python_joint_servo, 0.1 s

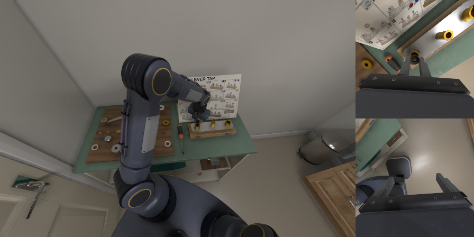R joints 28 -6 23 82 -18 101 -9, 331 -351 1286, 0 0 -100, 0 -100 0, 110. L joints -27 37 -18 100 -14 40 12, 503 117 988, 17 -3 -99, -18 -98 0, 22. Torso joints 576. Base. Head 25 52. Camera 41 31 1584, 56 27 -78, 43 -90 0
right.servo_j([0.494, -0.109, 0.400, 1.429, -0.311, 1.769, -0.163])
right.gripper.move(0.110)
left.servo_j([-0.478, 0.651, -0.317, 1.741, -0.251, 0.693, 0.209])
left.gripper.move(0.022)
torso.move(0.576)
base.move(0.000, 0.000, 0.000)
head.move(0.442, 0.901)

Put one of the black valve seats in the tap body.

left.servo_j([-0.470, 0.664, -0.313, 1.745, -0.248, 0.672, 0.206])
left.gripper.move(0.000)
